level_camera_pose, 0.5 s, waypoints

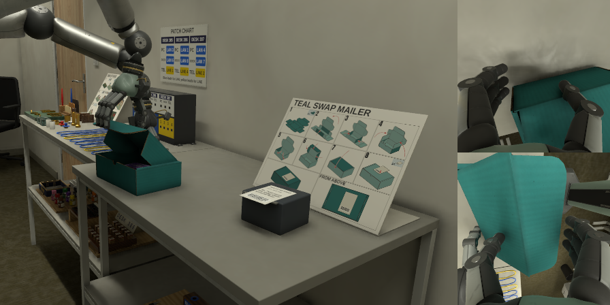R -298 190 1123, -17 97 -16, -68 -23 -69, 102, tips 0 -60 146, 23 60 147, 0 60 147, -23 60 147. L -245 309 1276, 20 97 -13, 51 -22 -83, 87, tips 0 53 145, 23 -51 147, 0 -51 147, -23 -51 147. Base. Camera 367, 1 22 97, 100 -4 0
R426547531483597484432477431102t500500500i500500500m500500500r500500500 L439577569520597487551478417087t500500500i500500500m500500500r500500500 B500500500

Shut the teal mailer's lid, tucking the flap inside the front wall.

R426547531483597484431476431090t500505500i500493500m500492500r500492500
